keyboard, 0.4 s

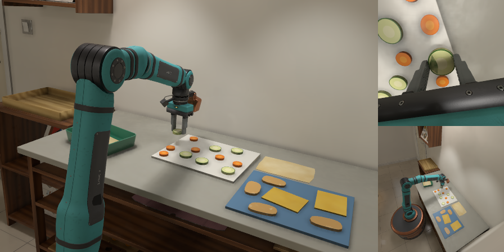R -10 519 1411, 1 100 -1, -79 1 61, 46. Camera 600, 2 33 94, 100 -7 0

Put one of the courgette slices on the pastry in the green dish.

> a92 r8 s2 x1
